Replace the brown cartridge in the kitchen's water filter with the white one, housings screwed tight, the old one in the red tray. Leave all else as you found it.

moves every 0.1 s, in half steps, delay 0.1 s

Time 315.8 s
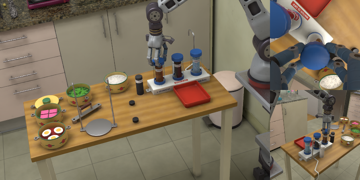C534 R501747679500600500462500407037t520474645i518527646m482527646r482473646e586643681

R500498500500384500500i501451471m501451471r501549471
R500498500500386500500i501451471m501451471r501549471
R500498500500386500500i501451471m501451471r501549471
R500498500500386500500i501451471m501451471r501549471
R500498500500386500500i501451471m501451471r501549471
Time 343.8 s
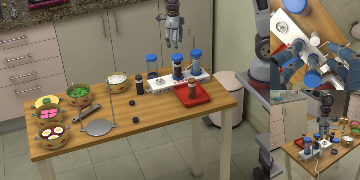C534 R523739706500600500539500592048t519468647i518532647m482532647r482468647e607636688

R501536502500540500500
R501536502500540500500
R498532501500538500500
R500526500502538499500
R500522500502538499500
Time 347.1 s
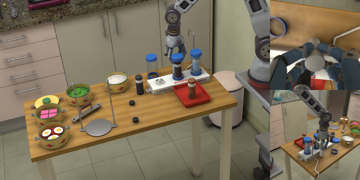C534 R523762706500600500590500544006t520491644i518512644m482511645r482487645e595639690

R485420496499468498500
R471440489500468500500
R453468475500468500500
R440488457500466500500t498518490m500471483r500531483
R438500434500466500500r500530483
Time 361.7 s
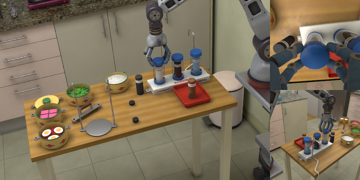C534 R501746679500600500597500523043t520471645i518530646m482529646r482470646e586643681

R500500500500454500500t499495500i500505500m500506500r500495500
R500500500500412500500t499494501i500505500m500507500r500494500
R500500500500390500500m500505500
R500500500500386500500t500498501m500502501r500498501
R500500500498386501500i500500501
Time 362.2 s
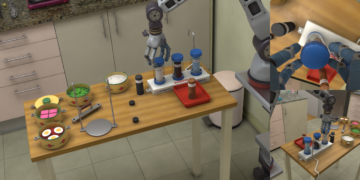C534 R501746679500600500564500577054t519465646i518535646m482535646r482465646e586643681

R500500500498386501500
R501500502500386500500m500499500
R500500500501386502500
R500500500498386501500
R500500500500386500500
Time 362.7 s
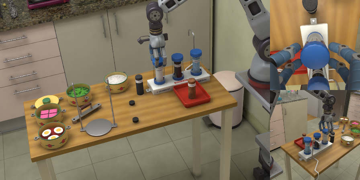C534 R501746679500600500466500594054t519465646i518535647m482535647r482465647e586643681

R498500501500386500500
R500500500500386500500
R500500500500386500500
R500500500500386500500
R500500500498386501500
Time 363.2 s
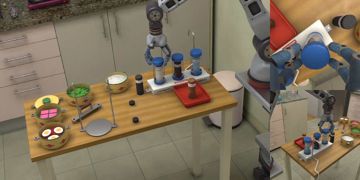C534 R501746679500600500402500518054t519465646i518535647m482535647r482465647e586643681

R500500500498384501500
R500500500500384500500
R500500500500386500500
R500500500500386500500
R500500500500386500500
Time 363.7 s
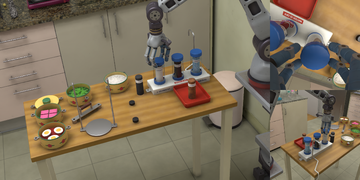C534 R501746679500600500435500424054t519465646i518535647m482535647r482465647e586643681

R500500500500386500500
R500500500500386500500
R500500500500386500500
R500500500500386500500
R500500500500386500500
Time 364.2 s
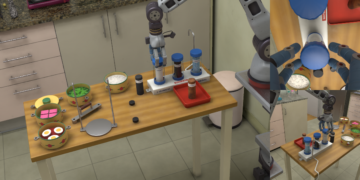C534 R501746679500600500534500406054t519465646i518535647m482535647r482465647e586643681

R500500500500386500500
R500500500500386500500
R500500500498394501500
R500500500498432501500
R500500500500474500500
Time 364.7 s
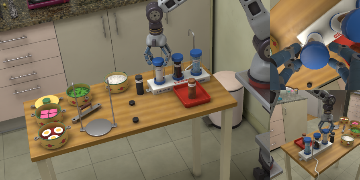C534 R501746679500600500597500476054t519465646i518535647m482535647r482465647e586643681

hold
hold
Rt499503500i500496500m500496500r500504500
Rt499505500i500495500m500495500r500505500
Ri500494500m500495500r500505500
Rt500505500i500494500m500495500r500506500
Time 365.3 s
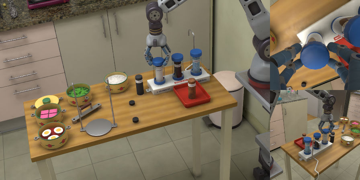C534 R501746679500600500598500481047t518468647i518531647m482532647r482468647e586643681

Rt500505500i500494500m500495500r500506500
R500500500500508500500t501500500i500499500m500498500r500501500
R500500500500548500500t500514496i500479493m500479493r500521493
R500500500500590500500t500528489i500460481m500460482r500540482
R500500500500610500500t500538482i500448469m500449470r500552469
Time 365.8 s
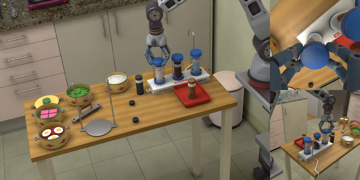C534 R501746679500600500591500459041t519471646i518528647m482528646r482472647e586643681

R500500500500614500500m500451471
R500498500500614500500
R501498502502614499500m500452472
R501498502502614499500r500550471
R502498499500614500500
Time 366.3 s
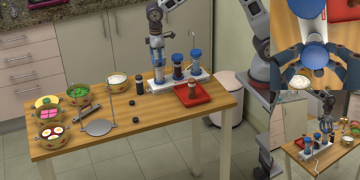C534 R501746679500600500511500401038t519473645i518527646m482526646r482473646e586643681

R502498499500614500500
R503498501500614500500
R503498501499614498500
R502498499499616498500
R502498499501616497500
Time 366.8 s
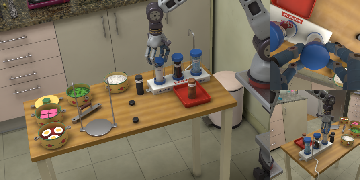C534 R501747679500600500419500441038t519473645i518527646m482526646r482473646e586643681

R502498499502614499500
R502498499500614500500
R502498499500614500500
R502498499499614498500
R502498499499614498500
